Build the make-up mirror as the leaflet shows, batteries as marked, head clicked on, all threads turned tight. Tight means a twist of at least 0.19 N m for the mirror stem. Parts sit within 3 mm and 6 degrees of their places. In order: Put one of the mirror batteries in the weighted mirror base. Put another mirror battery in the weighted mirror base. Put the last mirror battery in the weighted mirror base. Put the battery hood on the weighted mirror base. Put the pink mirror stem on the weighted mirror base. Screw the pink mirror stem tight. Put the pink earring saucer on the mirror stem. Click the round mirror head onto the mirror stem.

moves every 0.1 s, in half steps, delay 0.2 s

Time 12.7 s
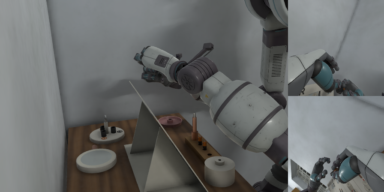C517 R504564528511479403401486491001t521547653i534569655m508569653e632615582 L500551511491535593587548491032t521468653i533416654m509416654e604601391

L500498500
hold
hold
hold
hold
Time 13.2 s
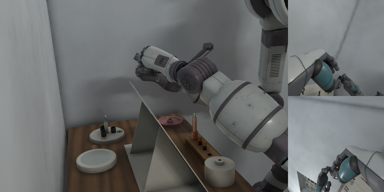C517 R500560531509464407401489495001t521547653i534569655m508569653e629615582 L500551511491535593587548490032t521468653i533416654m509416654e603601391

hold
L502500502502496502500t500497500i500503500m500503500
L505502505503494504500t500495500i500504500m500504500
L506504509503494504500i500504500m500504500
R500500500 L502504512t500496500i500504500m500504500
L497506517t500496500i500504500m500504500
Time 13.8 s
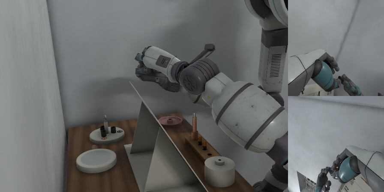C517 R500560531509464407401489495001t521547653i534569655m508569653e629615582 L500551512488533594587550493026t522465653i533419654m509419654e606602394

L496508523t500492498i500504499m500504499
L496512527t499500500i500501500m500501500
L497512531t500498500i500501500m500501500
Ri498492497m500497499 L496508527t501490497i499505499m499505498
L497506519t500501500i500499500m500499500
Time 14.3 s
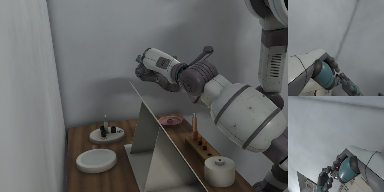C517 R499560531509464407401489495001t521547653i534569655m508569653e629615581 L500554517487533594587550494015t521459652i533423654m509423654e607606401

Li500499501m500499501
Ri498494498 L498502502t499507502i501498501
L500500500t500503501
hold
Lt500498500i500502500m500502500
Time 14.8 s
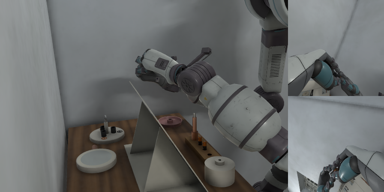C517 R499560531509464407401489495002t521547653i534569655m508569654e629615582 L499555521487533594586550494016t521460653i534424655m509424654e606608405

Lt500495500i500505500m500505500
Li500505500m500505500
Lt500496500i500506500m500505500
Lt500496500i500506500m500505500
Lt500498500i500506500m500500499
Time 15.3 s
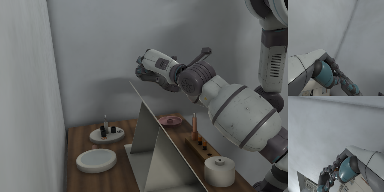C517 R500560531509464407401489495002t521547653i534569655m508569654e629615582 L499555521487533594586550494008t521457653i534428655m509428655e606608405

Lt500498499i499501499m500502499
Lt501494498i499502498m500504498
Lt501492497i499502498m500505498
Li499503499
hold
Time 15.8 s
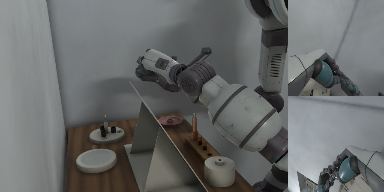C517 R500560531509464407401489495002t521547653i534569655m508569654e629615582 L499555521487533594587550494004t521455653i534432654m509429655e606608405

hold
Rt501505498i499496499m500498499
R500500500500500498500t500501500i500499500m500499500
R500500502t500499500i500501500m500501500
R500500502502500498500
Rt500499500i500501500m500502500
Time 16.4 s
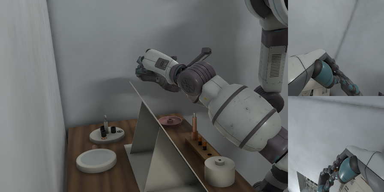C517 R499560531509464407401489495003t521546653i534570655m508569654e630615582 L499555521487533594586550494004t522455653i533432655m509430654e606608405

Ri500501500m500502500
Rt500495500i499505500m500506500
Rt500491499i500512499m500511500
Rt501490500i499511499m500511500
Rt500494500i500506499m500505500 Le484488474
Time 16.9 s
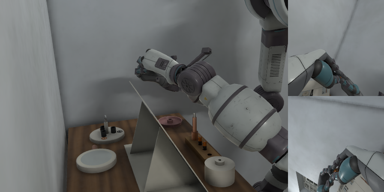C517 R500560531508465407401490495011t521542653i534574655m508574654e630615583 L499555521487533594586550494004t522454653i533432655m509430654e606608405

Ri500501500 Le466470439
Le455458422
Le454454424
Le455456432
Le456456440
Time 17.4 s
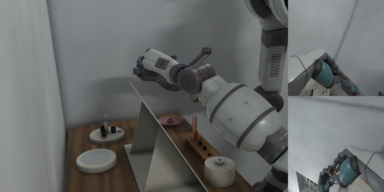C517 R499560531508465407401490495026t521535653i534582655m508581654e630615583 L499555521487533593586550494004t522454653i533432655m509430654e600603395

Rm501500501 Le459458448
Le460458454
L500500500e463460457
Le464460461
Le464460463
